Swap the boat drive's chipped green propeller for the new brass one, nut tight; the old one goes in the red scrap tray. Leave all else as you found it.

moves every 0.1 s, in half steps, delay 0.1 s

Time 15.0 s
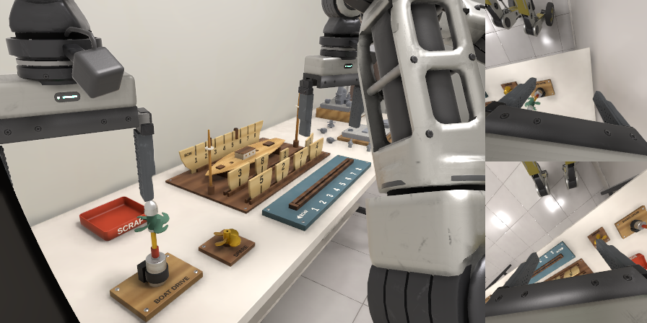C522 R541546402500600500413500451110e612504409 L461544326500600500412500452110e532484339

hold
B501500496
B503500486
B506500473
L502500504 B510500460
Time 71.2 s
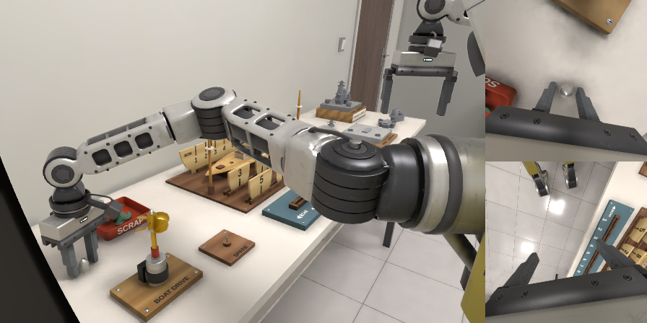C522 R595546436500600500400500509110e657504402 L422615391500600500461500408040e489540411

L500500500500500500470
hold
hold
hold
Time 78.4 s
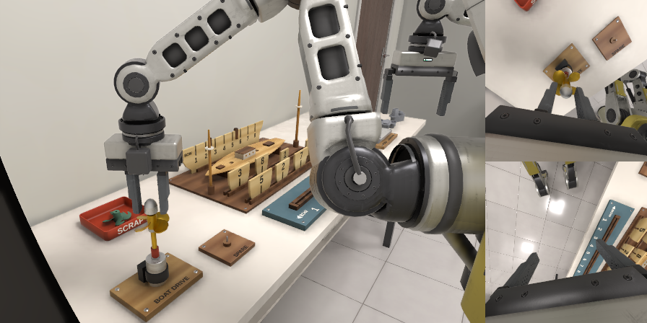C522 R595546436500600500400500509110e657504402 L462576379500600500600500498035e523482388

L500500500500438500500
L500500500500412500500
L500500500500396500500
L500500500500392500500
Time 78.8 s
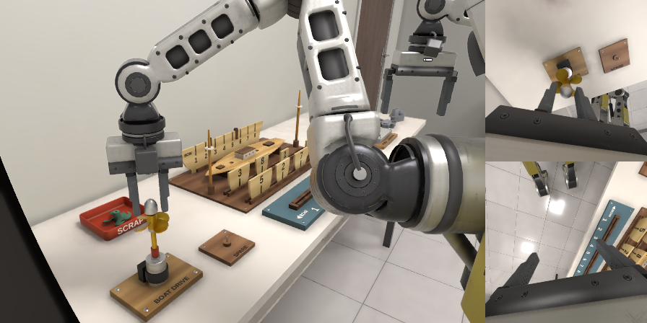C522 R595546436500600500400500509110e657504402 L462576379500600500592500539035e524486394

L500500500500390500500
L500500500500390500500
L500502500500390500500
L500502500500390500500e496542536
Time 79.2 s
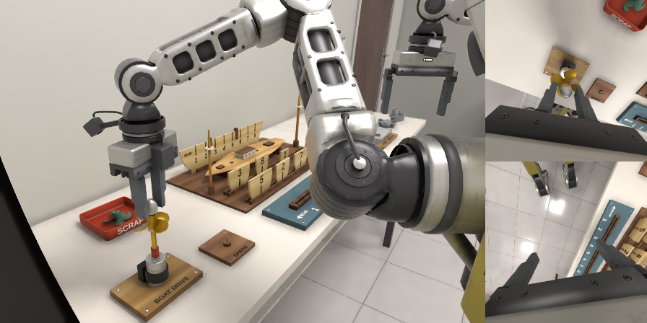C522 R595546436500600500400500509110e657504402 L462575379500600500533500594035e525496406

L498500499500388500500
L500500500500388500500
L500500500500390500500
L500500500500390500500
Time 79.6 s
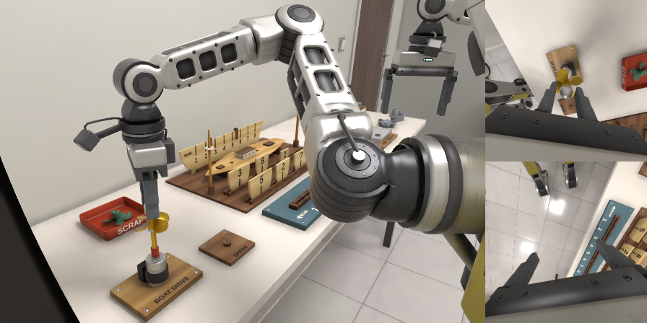C522 R595546436500600500400500509110e657504402 L462576379500600500451500587035e524506414

L500500500501390498500
L500500500501390498500e491536518
L500500500500388500500
L501500498500388500500
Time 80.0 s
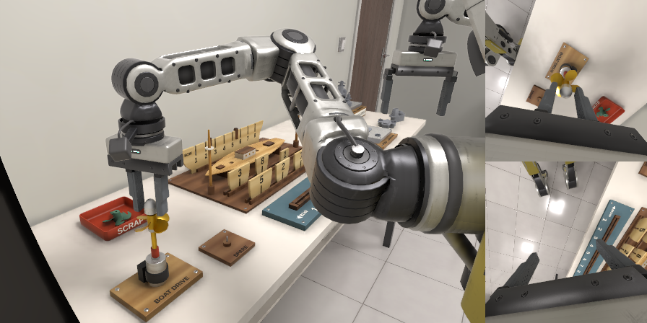C522 R595546436500600500400500509110e657504402 L462576379500600500403500522035e522515419

L501502498500390500500
L500502500500390500500
L499500502501388498500e490532508
L500500500501388498500
